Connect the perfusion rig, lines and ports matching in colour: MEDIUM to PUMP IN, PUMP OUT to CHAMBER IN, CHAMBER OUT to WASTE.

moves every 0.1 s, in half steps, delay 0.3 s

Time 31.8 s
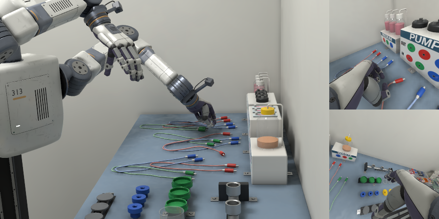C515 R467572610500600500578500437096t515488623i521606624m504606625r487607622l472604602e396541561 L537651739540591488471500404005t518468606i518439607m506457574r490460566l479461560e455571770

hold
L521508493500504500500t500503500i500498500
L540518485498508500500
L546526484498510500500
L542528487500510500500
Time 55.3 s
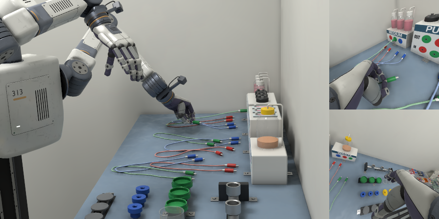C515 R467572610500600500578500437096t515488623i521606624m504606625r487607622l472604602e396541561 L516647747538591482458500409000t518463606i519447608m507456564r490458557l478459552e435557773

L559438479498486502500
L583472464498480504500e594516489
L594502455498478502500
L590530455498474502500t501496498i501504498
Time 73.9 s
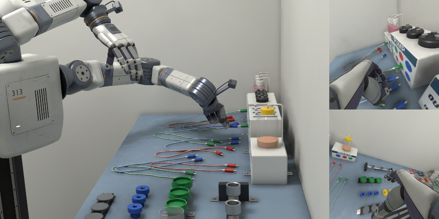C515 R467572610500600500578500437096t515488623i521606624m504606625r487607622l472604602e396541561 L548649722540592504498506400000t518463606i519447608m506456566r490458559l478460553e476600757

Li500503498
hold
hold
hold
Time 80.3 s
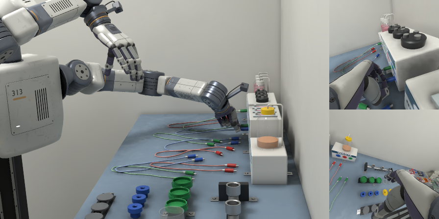C515 R467572610500600500578500437096t515488623i521606624m504606625r487607622l472604602e396541561 L557651721540592504497506400000t517463606i519447608m506456566r490458558l478459553e479609752

Lt501505501m500499503r499500503l500500503
Lt500504501m500500502r500500502
Lt500501500r500500502l500500501
Ll500500501
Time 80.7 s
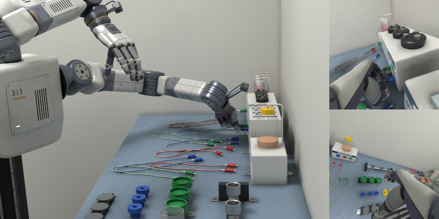C515 R467572610500600500578500437096t515488623i521606624m504606625r487607622l472604602e396541561 L558651721540592504497506400004t517466606i518440608m506455572r490460564l478460557e479609752

L494490501m500501501
L486470500
L474460515500498500500l501501501
L459464537498494500500
L460476562498488498500
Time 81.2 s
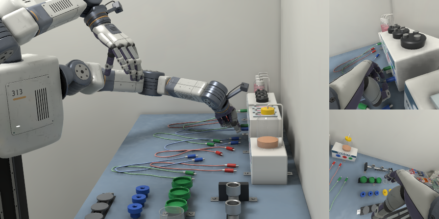C515 R467573610500600500578500437096t515488623i521606624m504606625r487607622l472604602e396541561 L557650721540592504497506400006t518468606i518438608m507456573r490460566l478460559e479609752

L474490583498482498500
L488498599496478500500
L491502604496476500500e470406514
L491502604496476500500
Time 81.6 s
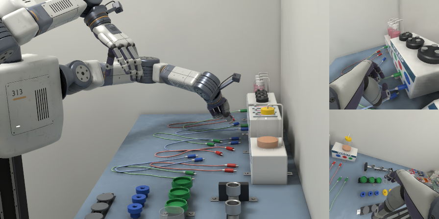C515 R467572610500600500578500437096t515488623i521606624m504606625r487607622l472604602e397541561 L550643728541591506501505400006t518468606i518438608m507457574r490460566l479461560e475595759

L492502602496478498500
L494504602496480498500
L494512598498480498500
L495532576498484500500
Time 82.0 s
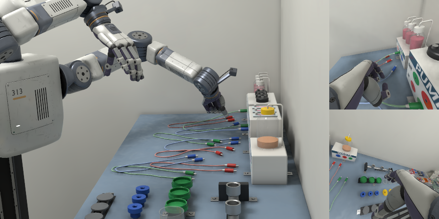C515 R467572609500600500578500437096t515488623i521606624m504606625r487607622l472604602e396541561 L548643749541591510518503402006t518468606i518438608m507457574r490460566l479461560e469574763

L497560544498490500500
L501564528
L504542533502498500500
L504514533
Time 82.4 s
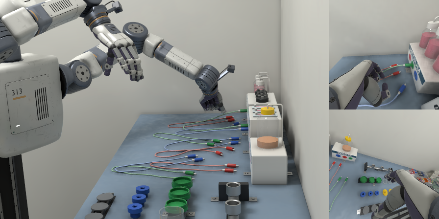C515 R467572610500600500578500437096t515488623i521606624m504606625r487607622l472604602e397541561 L546646769541590513531500405006t518468606i518438608m507457574r490460566l479461560e465568764

L500502516
hold
hold
hold
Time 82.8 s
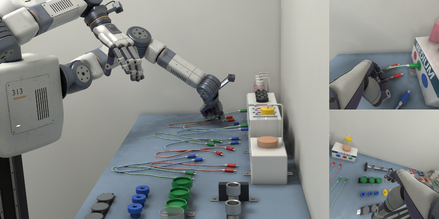C515 R467573610500600500578500437096t515488623i521606624m504606625r487607622l472604602e397541561 L547656776540590515534500406006t518468606i518438608m507457574r490460566l479461560e467572764

hold
L500500500
L504500502
L517506512500506500500
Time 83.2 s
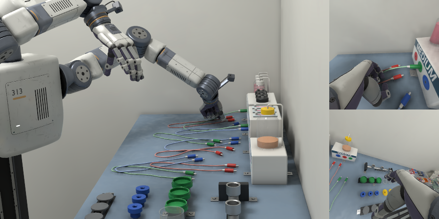C515 R467572610500600500578500437096t515488623i521606624m504606625r487607622l472604602e397541561 L546656777540590515534500406006t518468606i518438608m507457574r490460566l479461560e467572764

L530512522500512500500
L524520517
L513522508500504500500
L506516501
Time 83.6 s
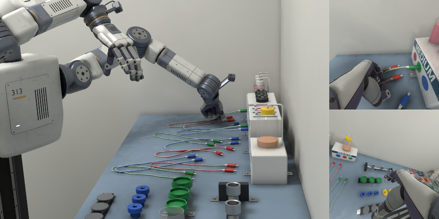C515 R467572610500600500578500437096t515488623i521606624m504606625r487607622l472604602e397541561 L548656777541590514532500405006t518468606i518438608m507457574r490460566l479461560e467573764

hold
hold
Lt500495501i500504501
hold
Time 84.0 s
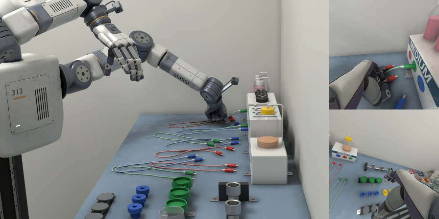C515 R467572610500600500578500437096t515488623i521606624m504606625r487607622l472604602e397541561 L552660780541590512528500404006t518468606i518438607m507457574r490460566l479461560e469576763

Li500505500
Li501505500
Li501506500
Lt500499500
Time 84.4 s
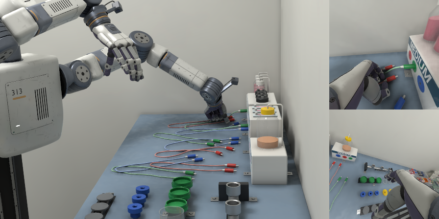C515 R467572610500600500578500437096t515488623i521606624m504606625r487607622l472604602e397541561 L551659780541590512528500404000t518464607i518441608m507457574r490460566l479461560e469576763

Lt499504499i500505499
Lt499500499i500502499
Lt500496498i501505497m500500498r500500498l500500498
Lt500493497i501506496m500500497r500500497l500500497
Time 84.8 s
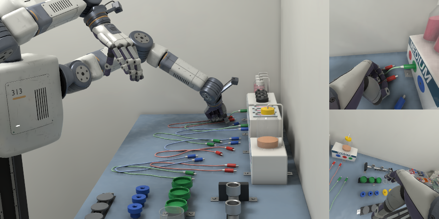C515 R466572610500600500578500437096t515488623i521606624m504606625r487607622l472604602e397541561 L551659780541590512528500404000t518463607i519446609m507457574r490460566l479461560e469576763

Lt501493497m500500497l501500497
Lt501496498i501505498m500500497r500500497l501500497
Li501504499m500500497r500500497
Lt500497499m500500497l500500498
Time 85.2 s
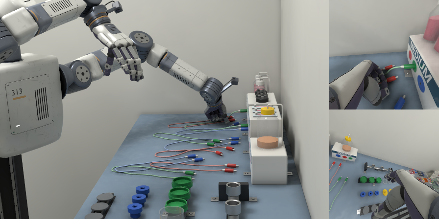C515 R467572610500600500578500437096t515488623i521606624m504606625r487607622l472604602e397541561 L551660780541590512528500404000t517463606i519447607m507457572r490460564l479461558e469576763

Lm500500497r500499498l500499499
L500500500i500504498m500499498
L497492492
L494480485
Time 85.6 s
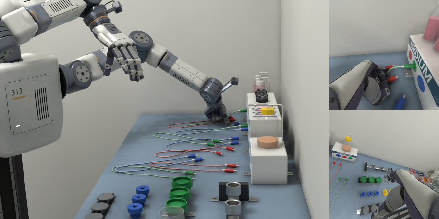C515 R466572610500600500578500437096t515488623i521606624m504606625r487607622l472604602e397541561 L551660780541590512528500404000t518463606i519448608m507457568r490460561l479461555e469576763

L492460483t501496498r499499499l500499499
L490444483498502500500i501503498
L493434479494506499500
L496438469490510501500
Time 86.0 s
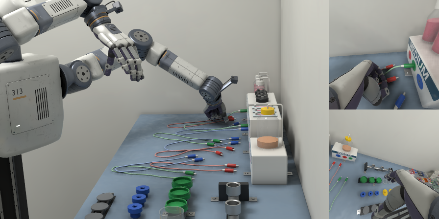C515 R467573610500600500578500437096t515488623i521606624m504606625r487607622l472604602e397541561 L551657778541590512528500404000t517463606i519448608m507456567r491459560l479460555e468575763

L499458445486516500500
L497482423482520500500
L497496413480524500500
L497500413478526501500
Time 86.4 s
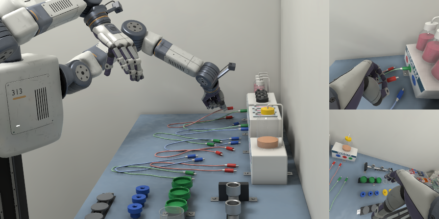C515 R467572610500600500578500437096t515488623i521606624m504606625r487607622l472604602e397541561 L549644772542591505523495403000t518463606i519447608m507456567r490458560l479459554e464566764

L496500415478526501500
L500502421480522500500
L514516449488514501500
L529532475494506501500
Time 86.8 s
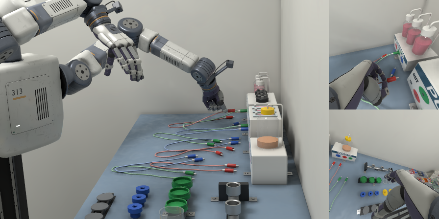C515 R467572610500600500578500437096t515488623i521606624m504606625r487607622l472604602e397541561 L549643753541590485506481402000t518463606i520447608m507456567r490458560l479459554e461564765

L529540493
L518538500
L508522501500500498500
hold
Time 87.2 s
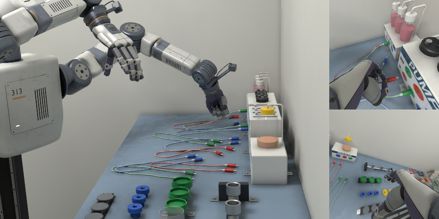C515 R467572610500600500578500437096t515488623i521606624m504606625r487607622l472604602e397541561 L552647743539589474497473404000t518463606i520447608m507456567r490458560l479459554e463568765

hold
hold
hold
hold
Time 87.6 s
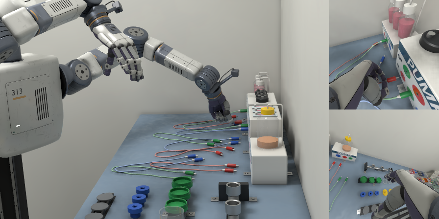C515 R467572610500600500578500437096t515488623i521606624m504606625r487607622l472604602e397541561 L554651743539588474497473404000t518463606i520447608m507456567r490458560l479459554e465572765

hold
L506500499
L512502499
L514504500
L512502499
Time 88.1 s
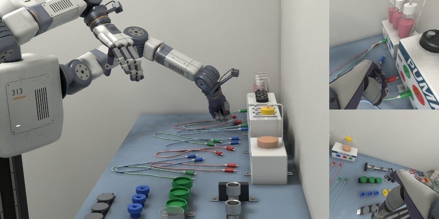C515 R467572610500600500578500437096t515488623i521606624m504606625r487607622l472604602e397541561 L554651743539588474497473404000t518463606i520447608m507456567r490458560l479459554e465572765

L516500498
L519498496
L514500498
Li500504498
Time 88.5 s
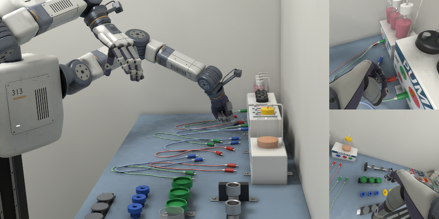C515 R467573610500600500578500437096t515488623i521606624m504606625r487607622l472604602e397541561 L557651743539588474497473404000t518463606i520447608m507456567r490458560l479459554e467574764

Lt501496498i500505498m500500499r500499499
Lt501495498m500500498r500499498l500500499
L504498499t501494497i501506497m500500497l500499498
L509496495t502493497r500499497
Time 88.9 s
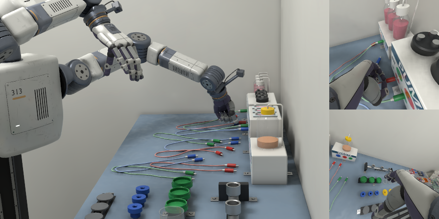C515 R466572610500600500578500437096t515488623i521606624m504606625r487607622l472604602e397541561 L559651743539588474497473404000t517463606i519447608m507456567r490458560l479459554e468577764

L513494492m500499498
L519494490l500500499
L523496493
L525498493
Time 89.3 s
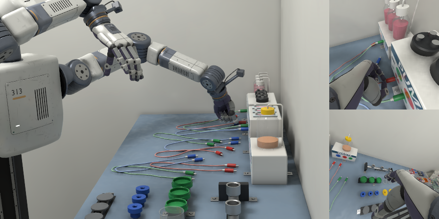C515 R466572610500600500578500437096t515488623i521606624m504606625r487607622l472604602e397541561 L559651743539589475497474404000t516463606i519447608m507456564r490457557l478458552e468577764

L525502493
L523500493
L521498495
L514498498
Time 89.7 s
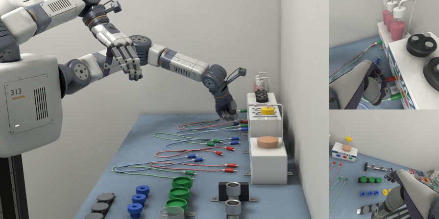C515 R466572610500600500578500437096t515488623i521606624m504606625r487607622l472604602e397541561 L560651742539589475498474404000t517462606i519447608m507455563r490457556l478458551e469580763

L508500499
L502500502
L498500504
hold
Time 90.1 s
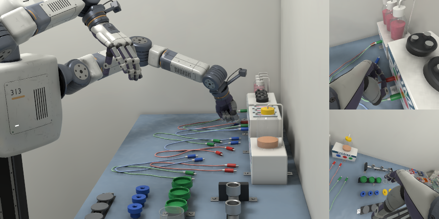C515 R466572610500600500578500437096t515488623i521606624m504606625r487607622l472604602e397541561 L560651742539589475498473404000t517461606i519446608m507455563r490457556l478458551e469580763

Lt501495497
L498500500t501497498i501504498
Lm500501502r500500501l501500501
Lm500501503r500501502l501501502
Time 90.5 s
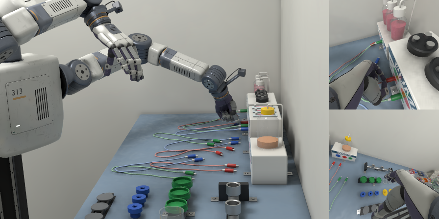C515 R467572609500600500578500437096t515488623i521606624m504606625r487607622l472604602e396541561 L560651742539588474497473404000t517462607i519447608m507455563r490457556l478458551e468578764

L500500500
L502500500r500501502
Lt501499499i500500499m500500503r500500502l500500502
Lt500502500i499495500m499500506r500500502l500500502
Lt500505500i498491500m499501508r500501506l501502505
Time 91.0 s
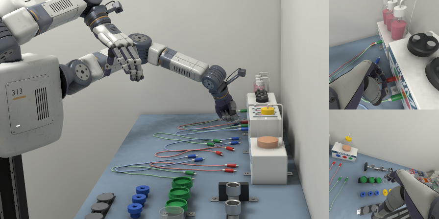C515 R467572610500600500578500437096t515488623i521606624m504606625r487607622l472604602e397541561 L560651742539588474497473404000t517463607i519448608m507456566r490458558l479459553e468578764

Ll501502505
Lt500504500i499495500
Lm500500501r500500502
hold
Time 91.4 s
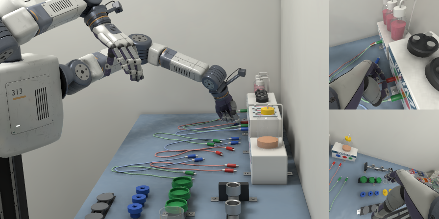C515 R467572610500600500578500437096t515488623i521606624m504606625r487607622l472604602e397541561 L560651742539588474497473404002t517466606i518442608m506456572r490459562l479461557e469578764

L498496500r500501501
L492480501
L481464508
L467460526504496500500
L458468545506494501500
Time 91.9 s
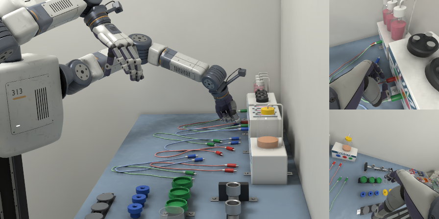C515 R467572610500600500578500437096t515488623i521606624m504606625r487607622l472604602e397541561 L560651742539588474497473404006t517468606i518438608m506457574r490459566l479461559e468578764

L471484571510490499500
L487496591514486500500
L498504598516484502500
L500504601516484502500
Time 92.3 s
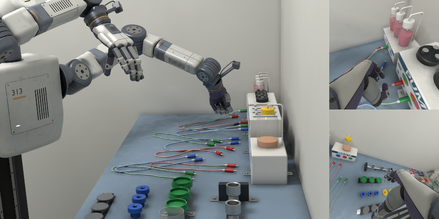C515 R467572610500600500578500437096t515488623i521606624m504606625r487607622l472604602e397541561 L554643747540589477499476403006t517468606i518438608m506457574r490460566l479461559e463568765

L499502603516484500500
L498500600516484498500
L498504598516486500500
L499512593514486500500
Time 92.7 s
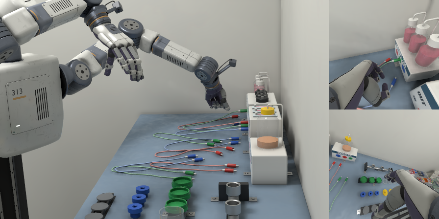C515 R467573610500600500578500437096t515488623i521606624m504606625r487607622l472604602e397541561 L552643768541591491510486402006t517468606i518438608m506457574r490460566l479461559e461564765

L500538566510490499500
L500562534508492499500
L498560500
L496538479
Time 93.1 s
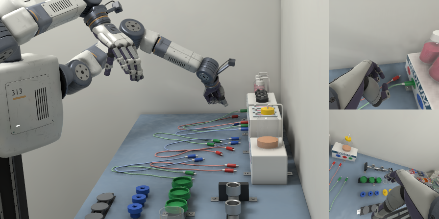C515 R467572610500600500578500437096t515488623i521606624m504606625r487607622l472604602e396541561 L551644789542591505520496402006t517468606i518438608m506457574r490460566l479461559e462565765

L496516479
hold
L500500498
hold
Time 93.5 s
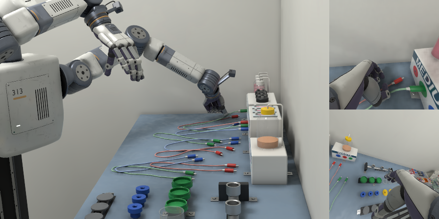C515 R467573610500600500578500437096t515488623i521606624m504606625r487607622l472604602e397541561 L551655792542590510524500403006t517468606i518438608m506457574r490460566l479461559e465571765

hold
hold
L518504504500498500500
L535510508
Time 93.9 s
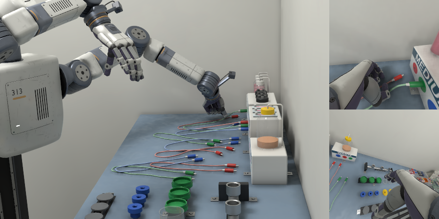C515 R467572610500600500578500437096t515488623i521606624m504606625r487607622l472604602e397541561 L551656791542590510524500403006t517468606i518438608m506457574r490460566l479461559e465572765

L532520506500498502500
L516524502500498500500t501499500
L504516500
hold
